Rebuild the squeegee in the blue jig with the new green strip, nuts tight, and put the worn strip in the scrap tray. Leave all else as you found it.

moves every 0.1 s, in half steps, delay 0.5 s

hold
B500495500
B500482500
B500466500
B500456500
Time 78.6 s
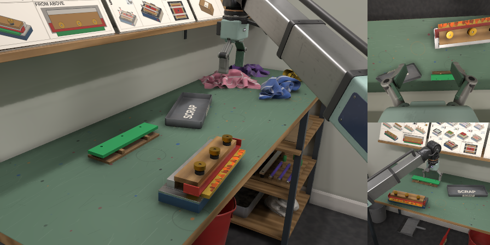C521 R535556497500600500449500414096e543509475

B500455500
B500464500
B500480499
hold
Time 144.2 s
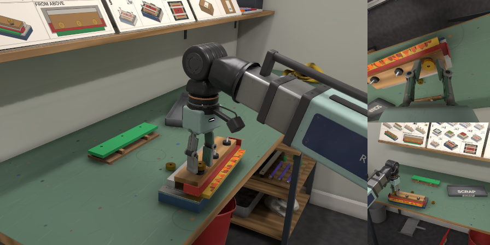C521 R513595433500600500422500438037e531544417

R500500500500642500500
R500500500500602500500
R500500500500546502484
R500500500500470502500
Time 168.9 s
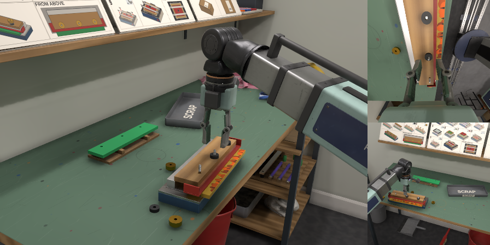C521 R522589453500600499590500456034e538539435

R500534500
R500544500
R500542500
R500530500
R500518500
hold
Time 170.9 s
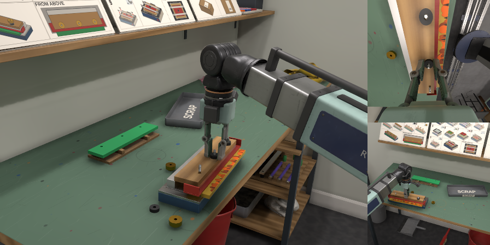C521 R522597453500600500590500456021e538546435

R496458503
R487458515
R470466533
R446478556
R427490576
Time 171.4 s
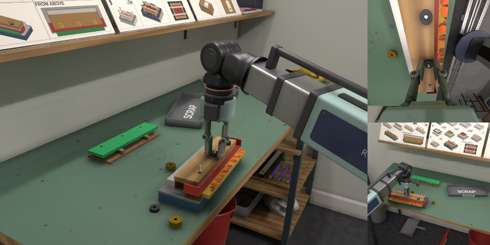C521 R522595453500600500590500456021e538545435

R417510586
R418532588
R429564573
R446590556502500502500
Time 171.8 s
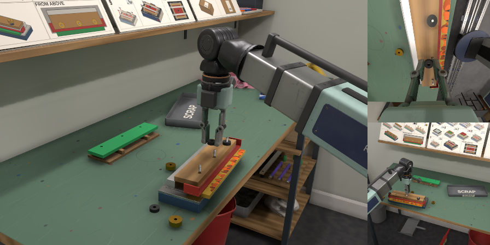C521 R520589455500600500590500456021e536539437

R468602533
R487598515
R497580505
R500558500
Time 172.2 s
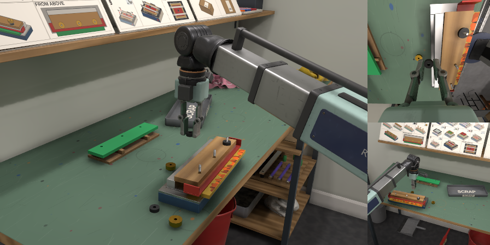C521 R506591470500600499590499456021e523539451

R500534500
R500516500500500500513
R500506500
hold
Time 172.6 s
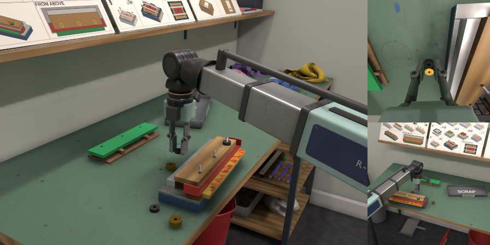C521 R500608476500600500590500456021e516552457

hold
hold
hold
R500492500
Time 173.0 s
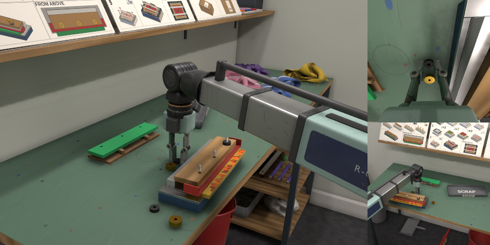C521 R500614476500600500590500456021e517559457

R500480500
R500466500
R502452500
R506434499
R514418499
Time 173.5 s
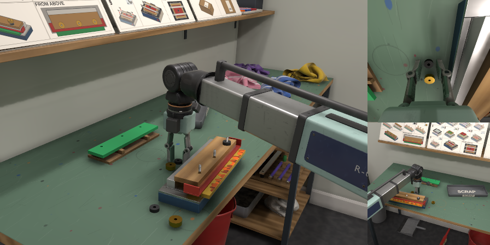C521 R500614476500600500590500456034e517559457

R536412497
R562412494
R592432490
R610456490
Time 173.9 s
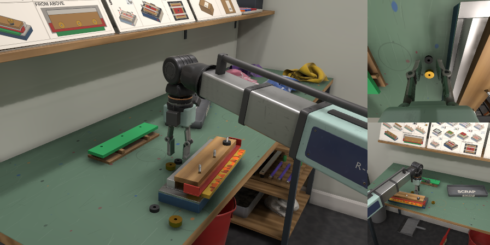C521 R500607476500600500590500456034e517555457

R616480489
R608492491
R586500491
R560502494
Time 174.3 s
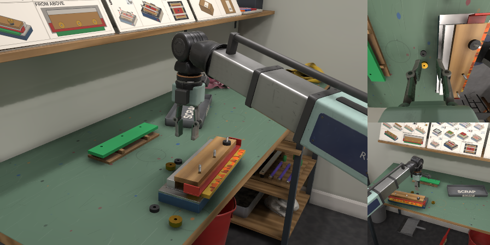C521 R507593475500600500590500456034e521543457

R534502497
R514500499
hold
hold
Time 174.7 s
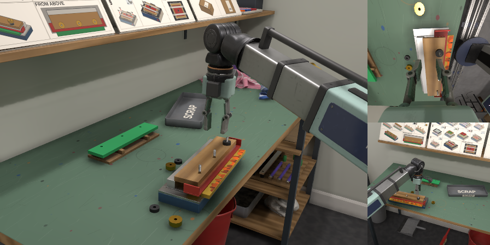C521 R524589474499600500590501456034e538538454

hold
hold
hold
R500516500
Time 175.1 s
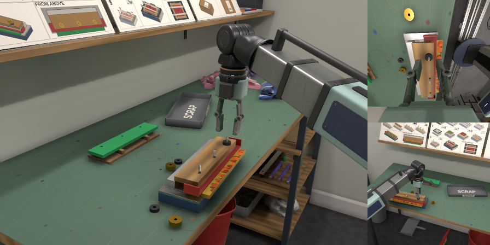C521 R532589473500600500590500456034e545538453

R500534500
R500544500
R500544500
R500530500
R500518500
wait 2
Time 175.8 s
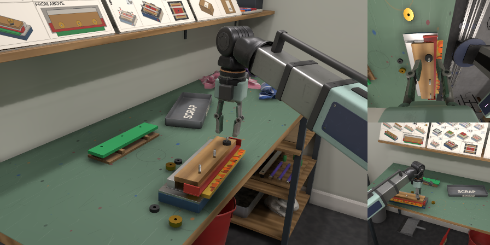C521 R532591473500600500590500456034e545540453

R500500500500500500482
hold
hold
hold
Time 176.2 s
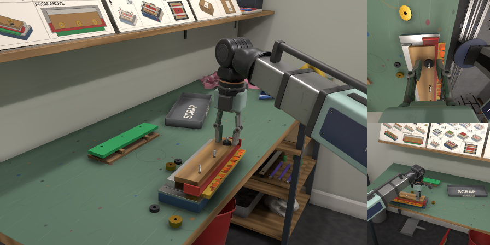C521 R532597473500600500590500456034e545545453

hold
hold
R500500500500500500494
hold
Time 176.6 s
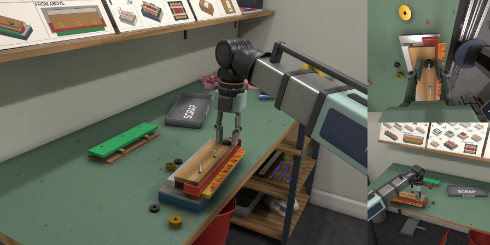C521 R532597473500600500590500456023e545546453

hold
R500490500
R500480500
R500468500
R500460502
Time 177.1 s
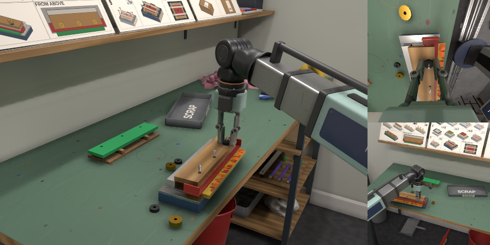C521 R532597473500600500590500456021e545546453

R502460518
R504466540
R506478570
R507486596
R507496615
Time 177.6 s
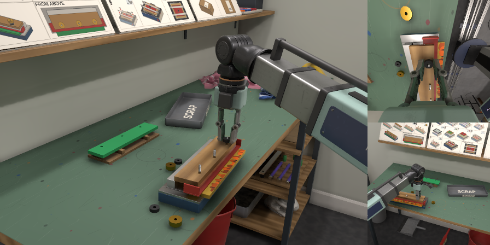C521 R532595473500600500590500456021e545543453

R509504625
R508522621
R509542615
R508570592
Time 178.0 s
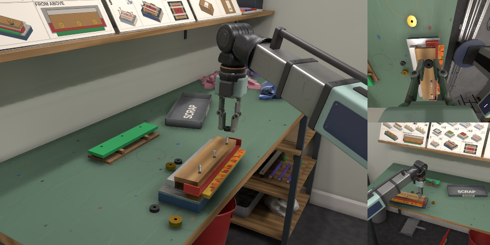C521 R533588479500600500590500456021e545538458

R506592568
R504598540
R502590520
R501572506
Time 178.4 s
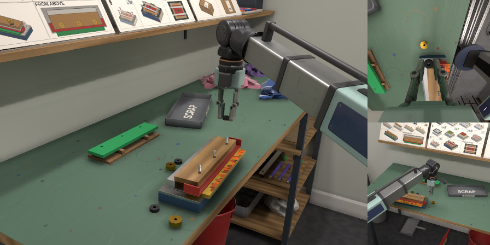C521 R534589499500600500590500456021e545538478

R500554500
R500532500
R500516500500500500513
hold
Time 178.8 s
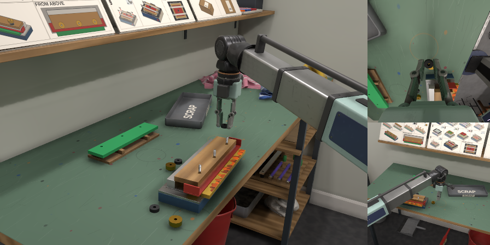C521 R535603513500600500590500456021e545549490

hold
hold
hold
hold
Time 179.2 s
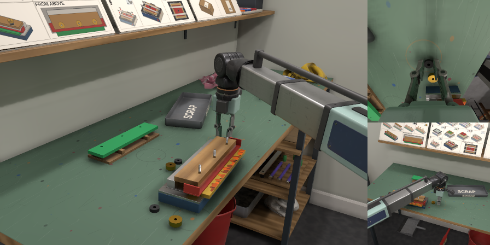C521 R535613513500600500590500456021e546558491

R500490500
R500480500
R500466500
R500454498
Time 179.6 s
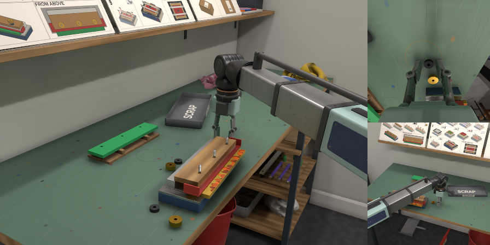C521 R535614513500600500590500456034e546559491

R497432495
R495412483500500500505
R487404458
R482410428500500500512
R474434399
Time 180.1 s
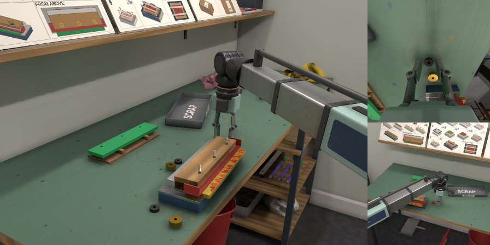C521 R535612513500600500590500456034e546556491

R468460380500500500507
R463484369
R463496367498500500506
R463500365
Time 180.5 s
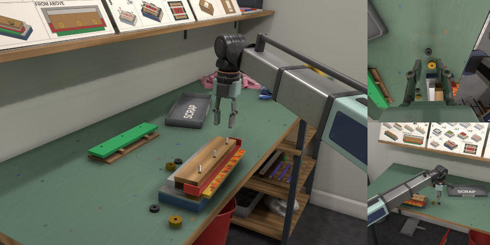C521 R534597511500600500590500456037e545545488

R463500367498500500506
R464502371
R468502382
R475502405
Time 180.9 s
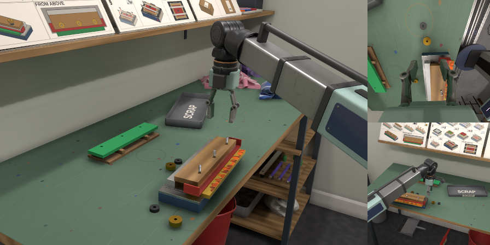C521 R529589492500600501590500456053e541538470

R482500432
R489500464
R495500485500500500503
R499500496500500500503
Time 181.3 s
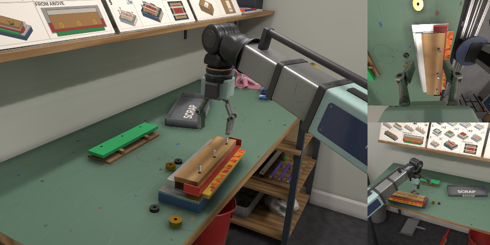C521 R523589469500600500590500456066e537538449

R500500500500500500503
R500500500500500500503
hold
hold
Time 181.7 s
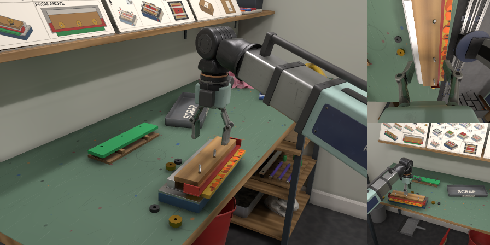C521 R519589455500600500590500456066e535539437

hold
hold
R500512500
R500526500
R500544500
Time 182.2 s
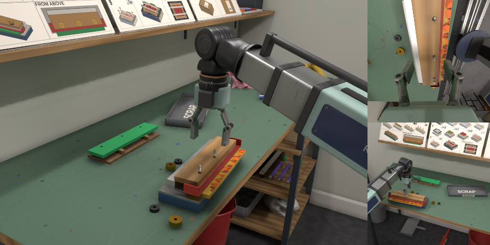C521 R519589455500600500590500456069e535539436

R500556500
R500554500
R500542500
R500524500
R500512500
hold
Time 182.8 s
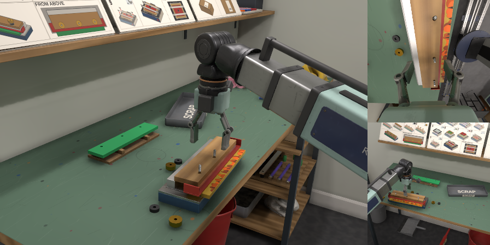C521 R519592455500600500590500456069e535542436

hold
R500500500500500500481
hold
hold
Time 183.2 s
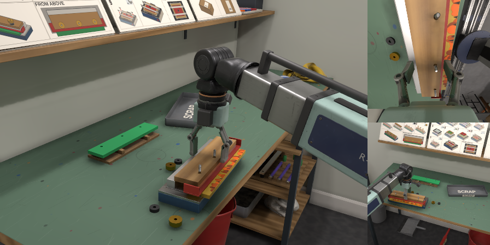C521 R519600455500600500590500456069e535548436

hold
hold
hold
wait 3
R500500500500500500491
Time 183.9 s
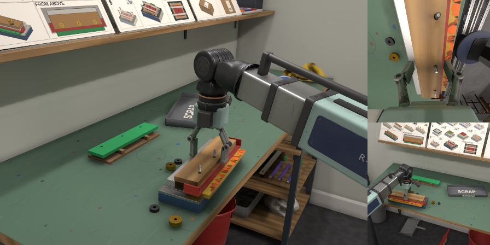C521 R519601455500600500590500456069e535549436

hold
hold
R500486500
R500470500
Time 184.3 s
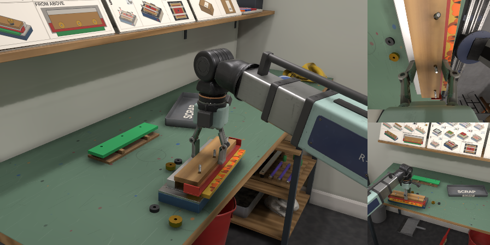C521 R519601455500600500590500456058e535549436

R500450500
R498438500
R485444505
R466458513
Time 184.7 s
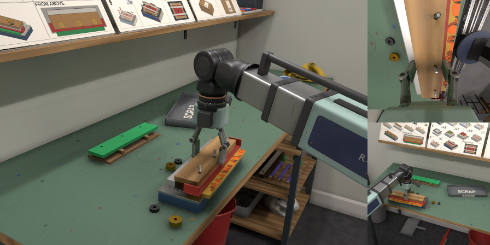C521 R519601455500600500590500456058e535549436

R437474523
R413484532
R396492539
R388498541
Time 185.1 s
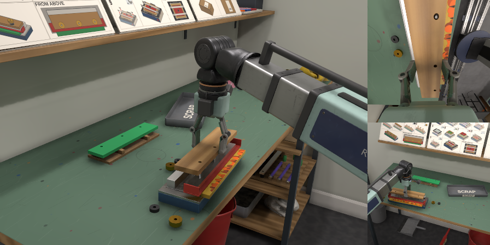C521 R519592455500600500590500456058e535543436

R386504543
R386512541
R392528540
R401548534
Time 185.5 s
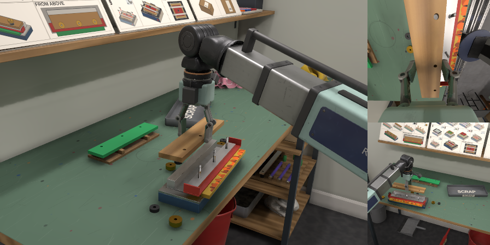C521 R508588459500600500590500456058e526538440

R422574528
R445592519
R469594510
R487586505
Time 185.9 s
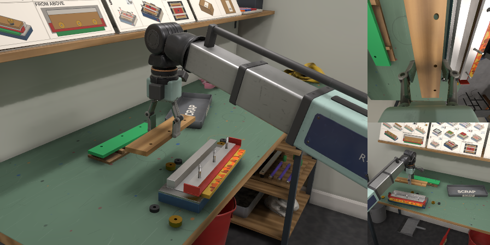C521 R488589466501600500590500456058e508537448

R496566501
R500548500
R500528500
R500516500500500500510
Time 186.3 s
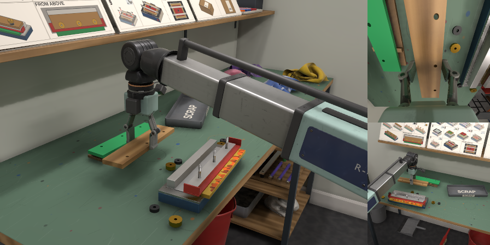C521 R476600470501600500590499456058e494547454

hold
hold
hold
hold
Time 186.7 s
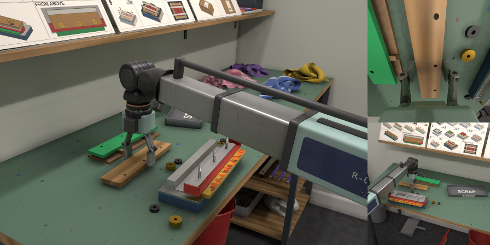C521 R474613471500600500590500456058e493558454

hold
hold
hold
R500490500
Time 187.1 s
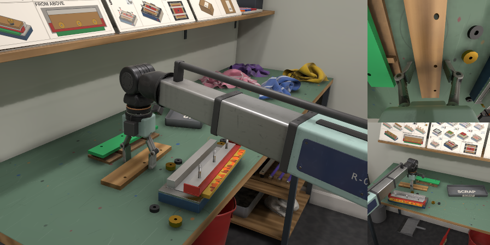C521 R474615471500600500590500456068e493560454

R500478500
R500464500
R502450500
R506436499
R511420496500500500497
R530412488
R553412479500500500489
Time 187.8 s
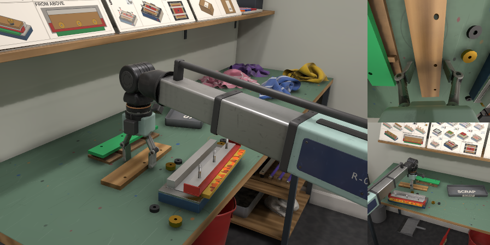C521 R474614471500600500590500456068e493558454

R580430470
R599450464500500500494
R610476460
R616490456498500500493
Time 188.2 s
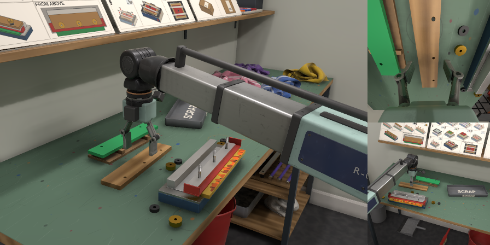C521 R475603471500600500590500456068e493549454

R616498456
R614500457500500498495
R608502460
R598502462
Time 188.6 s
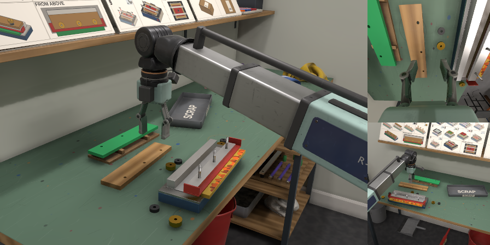C521 R486590466500600501590500456050e504538449

R578502472
R553500479
R529500490
hold
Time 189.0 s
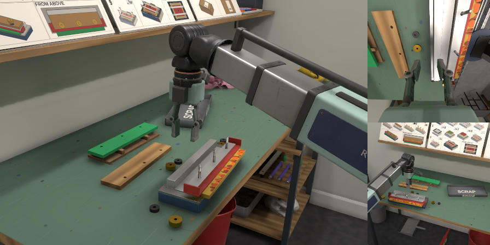C521 R506588459499600500590501456037e523538442

hold
hold
hold
hold
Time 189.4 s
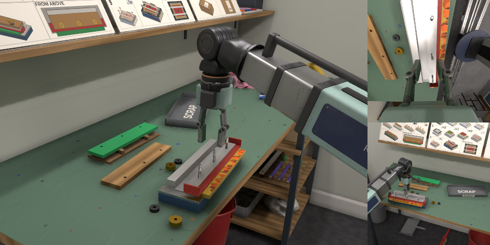C521 R520589454500600500590500456038e537539435

hold
R500514500
R500530500
R500550500
R500562500
R500560500
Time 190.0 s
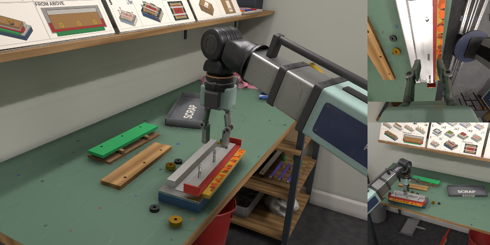C521 R522589453500600500590500456038e538539435

R500546500
R500528500
R500514500
hold
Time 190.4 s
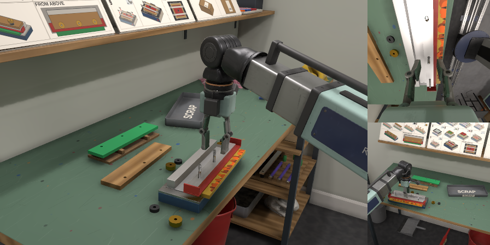C521 R522594453500600500590500456038e538542435

hold
R500500500500500500480
hold
hold
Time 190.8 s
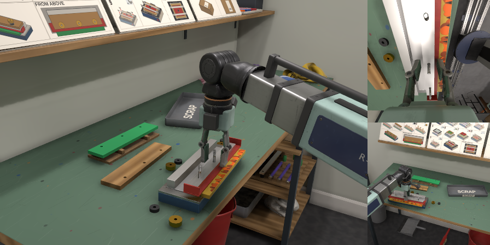C521 R522602453500600500590500456038e538550435

hold
hold
hold
R500500500500500500491
hold
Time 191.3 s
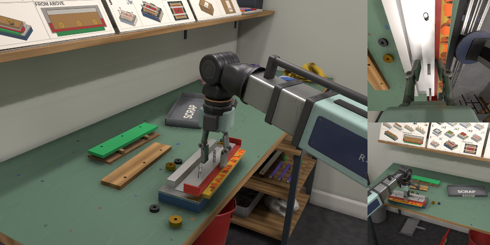C521 R522602453500600500590500456037e538550434

hold
R500482500
R500462500
R500438500
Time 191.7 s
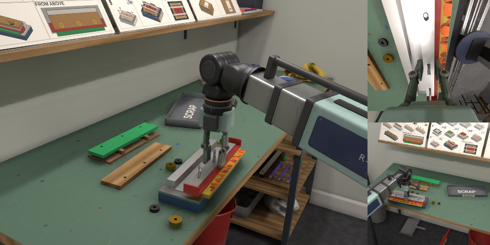C521 R522602453500600500590500456026e538550435

R500428502
R499436516
R499454537
R498472570
R497484596
